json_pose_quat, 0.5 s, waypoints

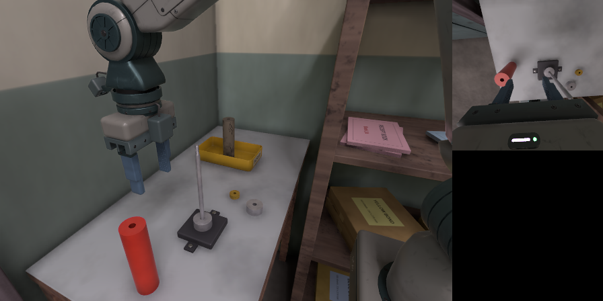R 527 78 202, 3 -1 -100, 5 -100 1, 62. Camera 255 323 424, 41 -79 -46, -89 -45 -1
{"arm": {"position": [0.527, 0.078, 0.202], "rotation": [0.005, 1.000, 0.026, 0.013], "gripper": 0.062}}

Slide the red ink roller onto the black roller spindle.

{"arm": {"position": [0.515, 0.150, 0.180], "rotation": [0.002, 0.991, 0.132, 0.001]}}
